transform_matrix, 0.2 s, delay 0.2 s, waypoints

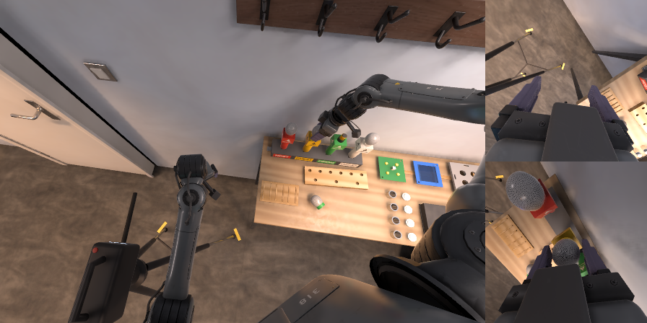R 400 -517 223, 19 10 -98, 48 -88 0, 60. L 462 -11 241, 12 0 -99, 0 -100 0, 94. Base. Camera 207 -30 967, 31 -19 -93, -53 -85 0
right matrix: 0.857 0.480 0.187 0.400 0.470 -0.877 0.099 -0.517 0.211 0.003 -0.977 0.223; gripper: 0.060
left matrix: 0.993 -0.001 0.121 0.462 -0.001 -1.000 0.000 -0.011 0.121 0.000 -0.993 0.241; gripper: 0.094
base: 0.000 0.000 0.000

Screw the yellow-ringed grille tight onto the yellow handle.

right matrix: 0.875 0.481 0.058 0.400 0.480 -0.877 0.032 -0.517 0.066 0.000 -0.998 0.222
left matrix: 0.994 -0.004 0.107 0.462 -0.005 -1.000 0.005 -0.012 0.107 -0.006 -0.994 0.241
base: 0.000 0.000 -0.001
